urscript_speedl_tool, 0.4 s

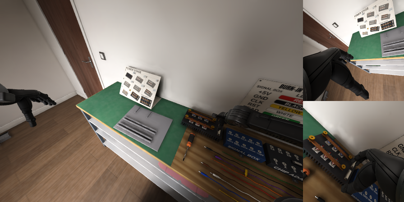R 384 476 352, 0 100 1, 49 -1 87, 62, tips 12 2 104, 20 76 105, 5 77 105, -8 34 56, -18 33 50. L -377 259 242, 0 100 0, 13 0 -99, 81, tips 13 10 103, 18 -89 104, 3 -90 105, -11 -90 102, -24 -88 86. Base. Camera 663, 0 65 76, 100 0 0

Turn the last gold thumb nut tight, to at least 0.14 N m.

speedl(in_tool([0.000, 0.000, -0.001, 0.00, 0.00, 0.00]), a=5) # right
rq_move(61) # right
set_thumb([0.000, 0.000, 0.000]) # right
set_index([0.000, 0.000, 0.000]) # right
set_middle([0.000, 0.000, 0.000]) # right
set_ring([0.000, 0.000, 0.000]) # right
set_little([0.000, 0.000, 0.000]) # right
speedl(in_tool([0.000, -0.001, 0.000, 0.00, 0.00, 0.00]), a=5) # left
rq_move(0) # left
set_thumb([0.000, 0.000, 0.000]) # left
set_index([0.000, 0.000, 0.000]) # left
set_middle([0.000, 0.000, 0.000]) # left
set_ring([0.000, 0.000, 0.000]) # left
set_little([0.000, 0.000, 0.000]) # left
set_base([0.000, 0.000, 0.000])
